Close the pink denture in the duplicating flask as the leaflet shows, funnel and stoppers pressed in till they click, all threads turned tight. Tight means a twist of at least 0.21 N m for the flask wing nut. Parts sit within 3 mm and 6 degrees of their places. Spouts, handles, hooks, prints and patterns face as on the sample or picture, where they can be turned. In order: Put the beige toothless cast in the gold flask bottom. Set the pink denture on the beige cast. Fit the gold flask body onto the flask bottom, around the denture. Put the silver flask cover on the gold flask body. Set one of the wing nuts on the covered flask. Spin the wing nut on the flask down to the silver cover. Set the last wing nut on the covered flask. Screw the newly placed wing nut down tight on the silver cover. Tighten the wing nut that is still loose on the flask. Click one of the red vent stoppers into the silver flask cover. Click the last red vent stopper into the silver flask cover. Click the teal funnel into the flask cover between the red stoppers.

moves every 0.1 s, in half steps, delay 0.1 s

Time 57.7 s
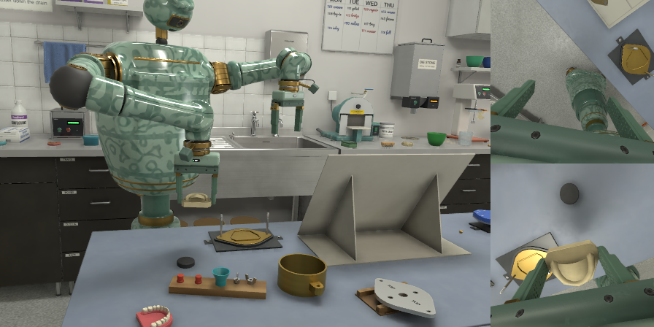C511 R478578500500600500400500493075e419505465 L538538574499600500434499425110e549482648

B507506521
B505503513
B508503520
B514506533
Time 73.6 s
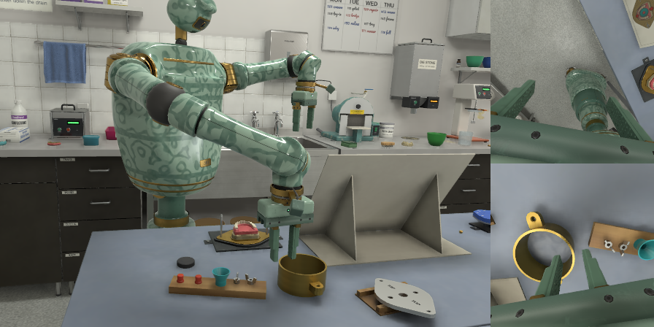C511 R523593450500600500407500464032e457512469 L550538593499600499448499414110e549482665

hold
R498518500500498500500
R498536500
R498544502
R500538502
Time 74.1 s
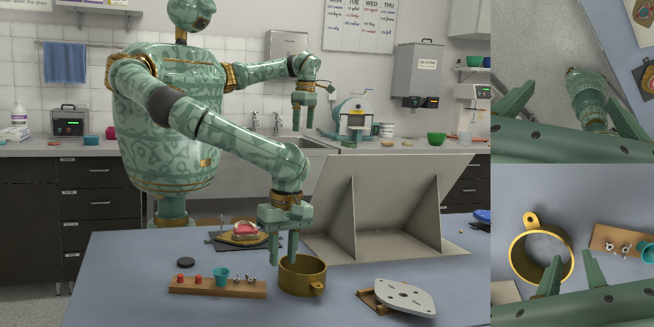C511 R523598450500600500407500463032e459516471 L550538593499600499448499414110e549482665

R500528500
R500520500
hold
hold
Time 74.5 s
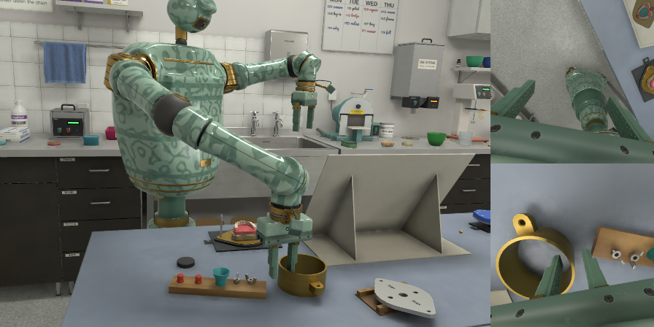C511 R522604450500600500407500463032e460519473 L550538593499600499448499414110e549482665

hold
R498500500498500500468
hold
R500498500
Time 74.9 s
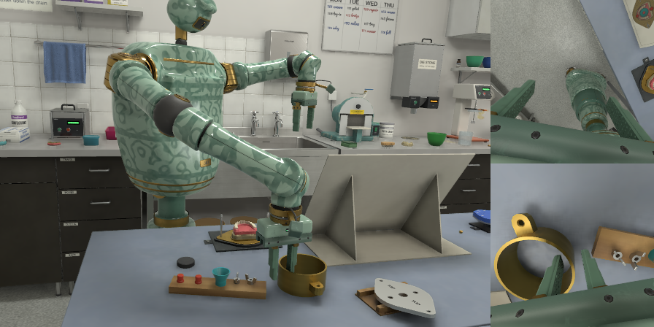C511 R522604450500600500407500463014e460519473 L550538593499600499448499414110e549482665

hold
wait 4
R500496502
hold
hold
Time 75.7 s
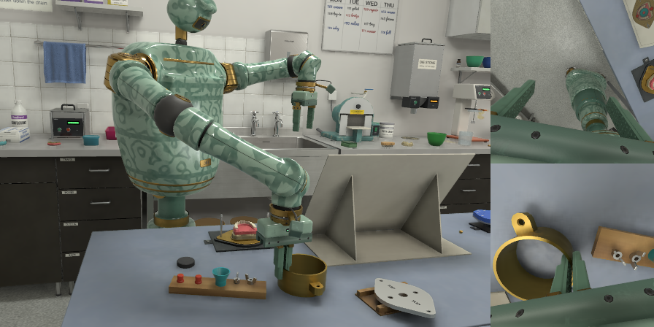C511 R523604450499600499407499463004e460519473 L550538593499600499448499414110e549482665

hold
R498462500
R498428500
R500406500502500498500
R497402505
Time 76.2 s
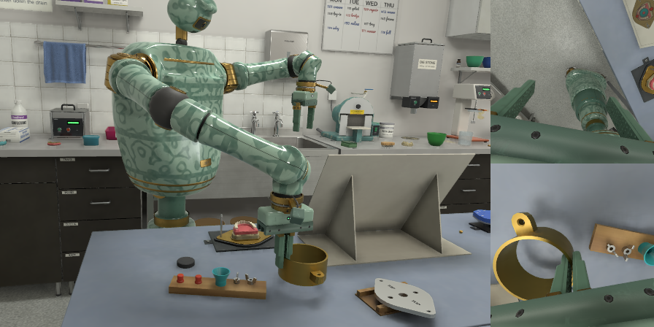C511 R523595450499600499407499463004e458514470 L550538592499600500448499414110e549482665

R495402513502508498500
R490410529502520498500
R481428560502536500500
R472448586502552500500
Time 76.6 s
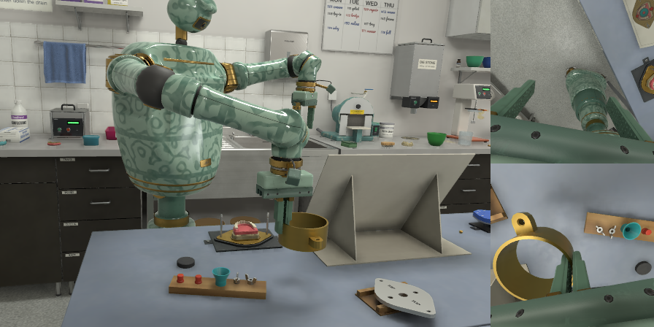C511 R521576456499600499403499477004e451501464 L550538592499600500448499414110e549482665

R466470606502566500500
R463486617502572500500
R462496621502574500500
R462498621502574498500
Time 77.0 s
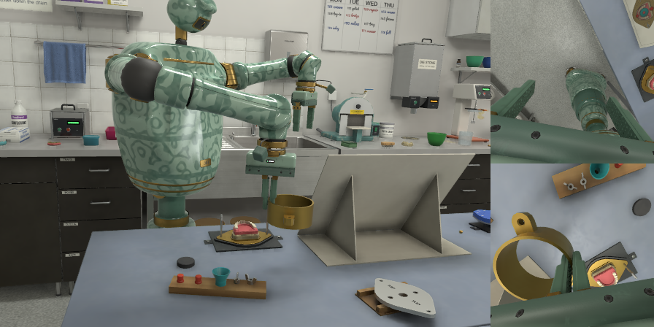C511 R514573480499600499404499527004e446500462 L550538593499600500448499414110e549482665

R463498621502574498500e500528502
R463498619502572500500
R463498619500572500500
R463500617500574498500
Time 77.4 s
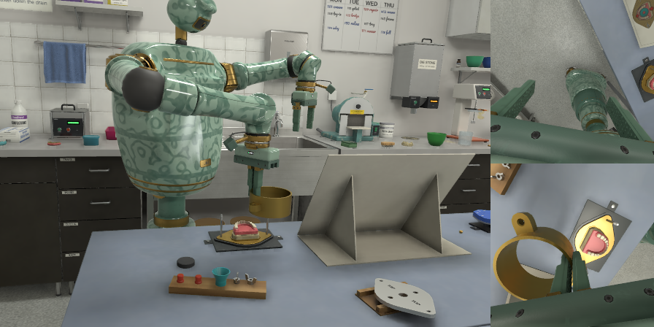C511 R506573505499600500431500573004e448506463 L550538592499600500448499414110e549482665

R464506613500572498500
R468514604500564500500
R478530575500546500500
R487538544500528498500
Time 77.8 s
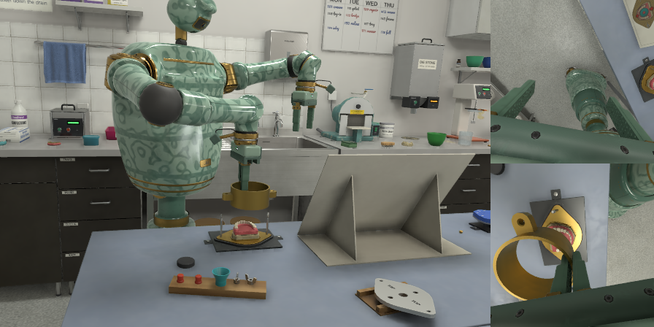C511 R500575524499600500468500595004e454512467 L550538593499600499448499414110e549482665

R493526516
hold
R500496498
hold
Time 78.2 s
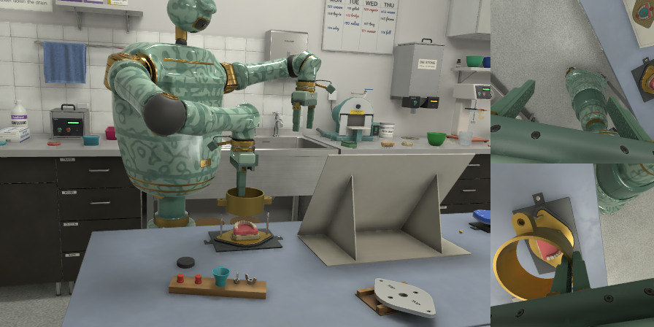C511 R499580528500600501475499597004e455518470 L550538593499600499448499414110e549482665

R500498500
R502508498496500499500
R503520497494500499500
R504522499
R500520500
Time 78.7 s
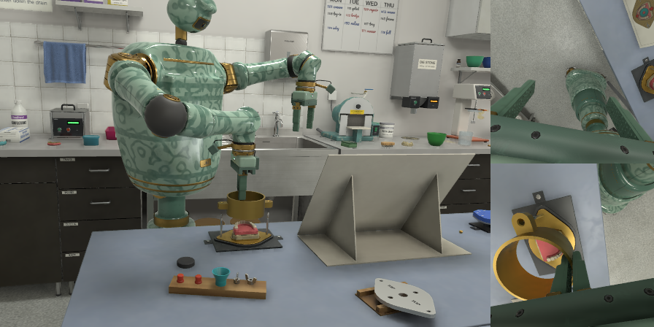C511 R500584528500600499475501597004e456520471 L550538593499600499448499414110e549482665

R498518500
R498520500
R500526500
R500532500
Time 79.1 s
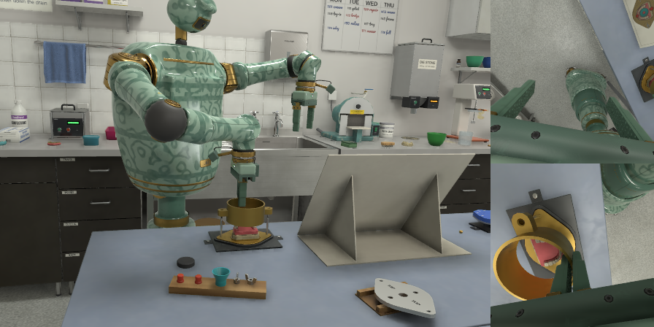C511 R500590528500600499475501597004e456523472 L550538593499600499448499414110e549482665

R500536500
R500534500
R500532498
R500526498
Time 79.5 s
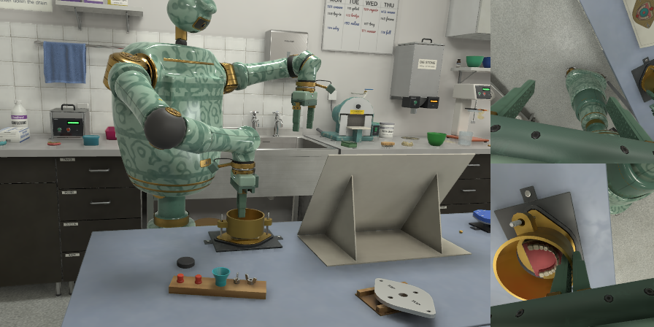C511 R500598528500600499475501597004e455527473 L550538593499600499448499414110e549482665

R500514500
hold
hold
R500502500500500500510
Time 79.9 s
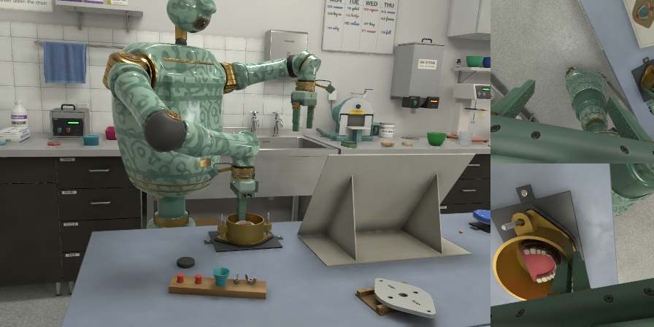C511 R500600528500600499475501597004e455528473 L550538593499600499448499414110e549482665

hold
hold
hold
hold
hold
